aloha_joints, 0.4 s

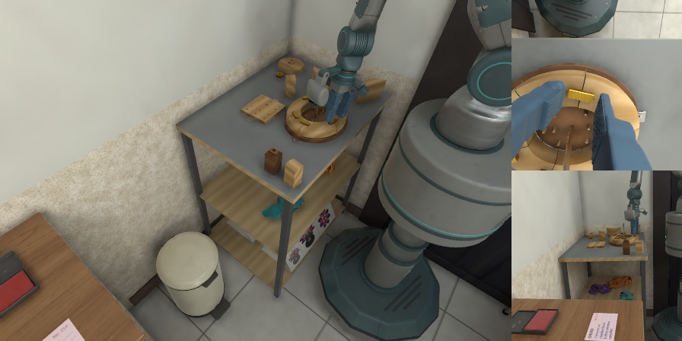R joints -17 31 140 45 9 -24, 366 128 75, 2 12 -99, 6 99 12, 38. Torso joints 251. Base. Camera -133 792 705, 54 -39 -75, -59 -81 0
[-0.291, 0.536, 2.442, 0.779, 0.149, -0.418, 0.43, 0.251, 0.000, 0.000, 0.000]

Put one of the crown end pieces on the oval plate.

[-0.529, 0.461, 2.420, 0.319, 0.211, 0.237, 0.52, 0.251, 0.000, 0.000, 0.000]
